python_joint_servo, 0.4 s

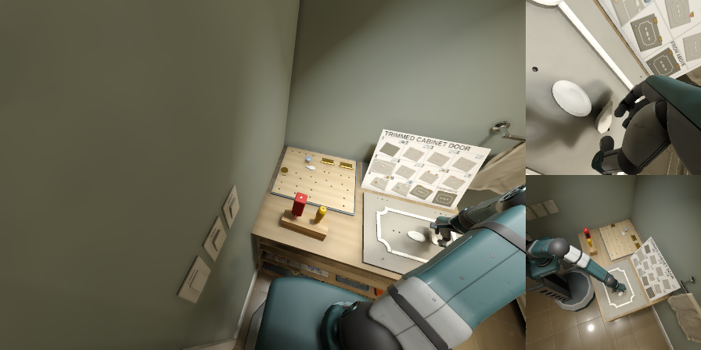R joints 42 49 97 10 -37, 484 -389 70, -32 -20 -92, 94 -19 -29, 20, tips 17 23 106, 17 72 108, 6 44 74. Torso joints 691. Base. Camera 13 194 837, 60 18 -78, 28 -96 0
arm.servo_j([0.727, 0.853, 1.685, 0.180, -0.651])
arm.gripper.move(0.020)
arm.move_thumb(0.017, 0.023, 0.106)
arm.move_index(0.017, 0.072, 0.108)
arm.move_middle(0.006, 0.044, 0.074)
torso.move(0.691)
base.move(0.000, 0.000, 0.000)

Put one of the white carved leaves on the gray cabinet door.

arm.servo_j([0.711, 0.845, 1.684, 0.252, -0.907])
arm.move_index(0.016, 0.072, 0.108)
